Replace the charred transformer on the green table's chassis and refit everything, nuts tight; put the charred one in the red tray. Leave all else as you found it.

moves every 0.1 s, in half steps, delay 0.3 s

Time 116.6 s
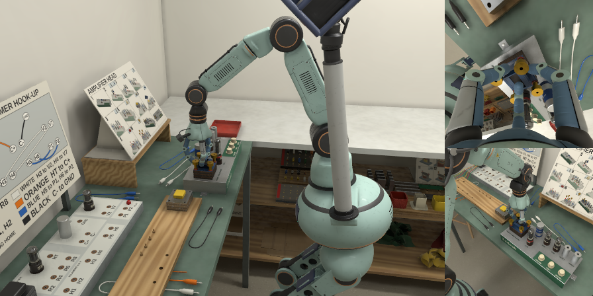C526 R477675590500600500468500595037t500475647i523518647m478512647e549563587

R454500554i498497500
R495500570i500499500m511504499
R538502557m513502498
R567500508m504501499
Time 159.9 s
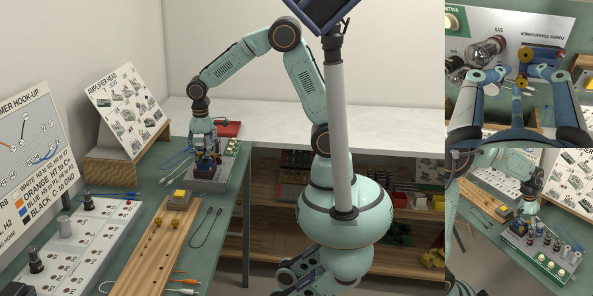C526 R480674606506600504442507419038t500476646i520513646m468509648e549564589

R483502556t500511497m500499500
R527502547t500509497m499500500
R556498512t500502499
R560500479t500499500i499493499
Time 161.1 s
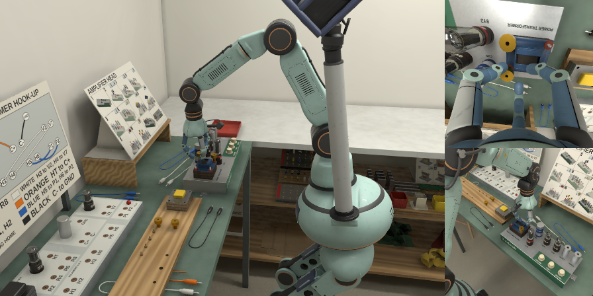C526 R474674602507600505442508419038t500466649i521511647m480512646e543566589

Rt500500501
Rt500498501
hold
R502500501
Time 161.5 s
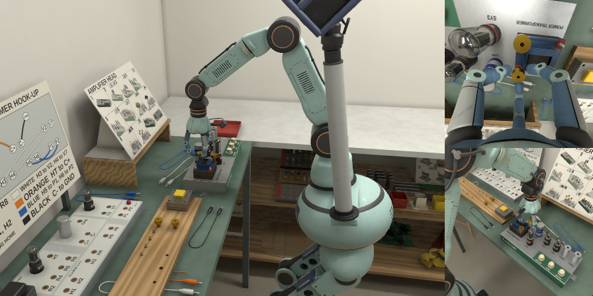C526 R476675606500600500442500418030t500478646i521512647m480512647e548564590

R490500498502500496500
R467498490507500490500
R473500501508500488500
R504500535t500502499
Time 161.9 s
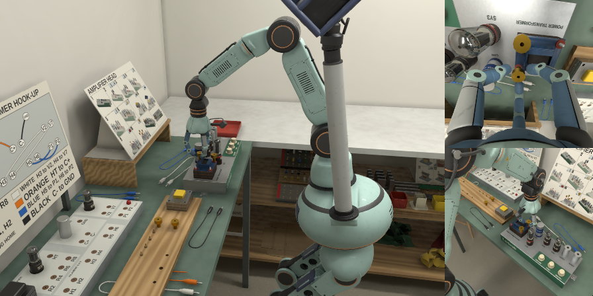C526 R476675606500600500442500418032t500476647i521512647m480512647e548564590

R536498536
R556498501
R543502467
R504500443i498496499
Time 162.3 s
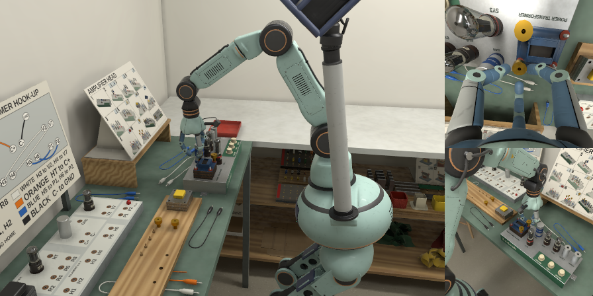C526 R473675608507600504442507419034t500475647i521515647m480512647e543567591

R470502449i499499500m509499498
R446502482m512498497
R450500524m505500499
R466500555m501501500
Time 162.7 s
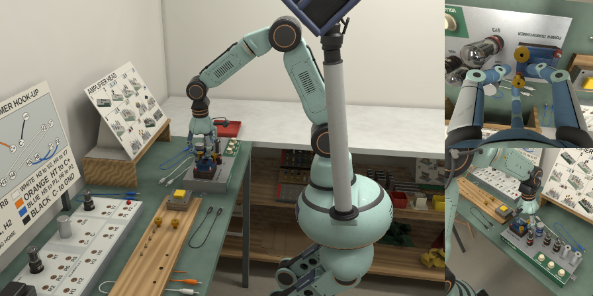C526 R479674604506600504442507419038t500476647i521512647m469511649e548564589

R498504543498498505500t500510498
R531502505494498513500t500503499
R538500484492500512500
R521500488t500499500
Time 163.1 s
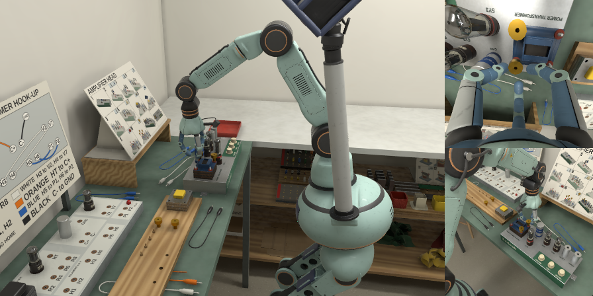C526 R471674607507600504442507419033t500474647i520512647m480512646e541568590

hold
R496500500500500500500
hold
hold
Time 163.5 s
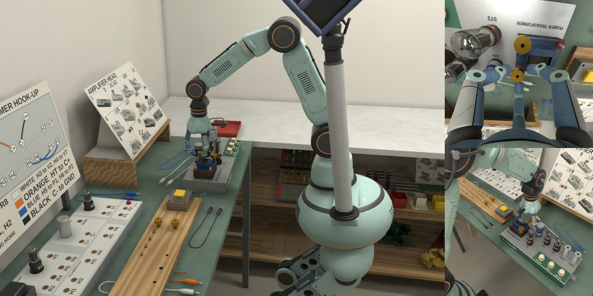C526 R477675606500600500442500418031t500477646i521512647m480512647e548564590

R500500500500542500500t500505500i495497500m504498500
R500502500500584500500
R500502500500600500500t500505500i495497500m504497500
R500500500500594500500t500505500i495497500m504497500
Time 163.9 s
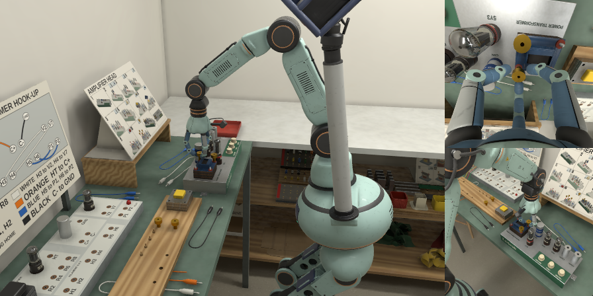C526 R476675606500600500442500418031t500476646i520512647m480512647e548564590

R499500502500558500500t500499500i499499500m504497500
R500500500500514500500t500504498i493496496m506497497
R500502500500458500500t500509495i487493492m511494493
R500500500500414500500t500514493i482490489m516491490
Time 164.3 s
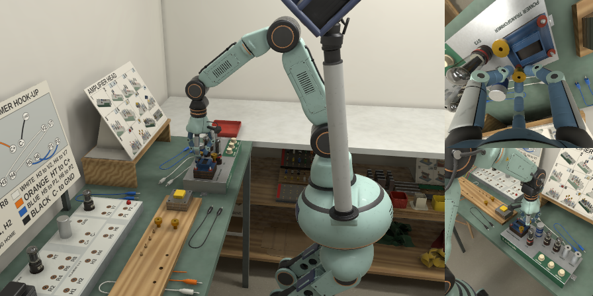C526 R476675606500600501403500477021t500482647i516509648m483510647e548564590

R500500500500396500500t500513494i484490490m516493491
R500498500500394500500t500512495i486487491m518496491
R500498500500392500500i489484492m519499492
R500498500500392500500i493481493m520500492
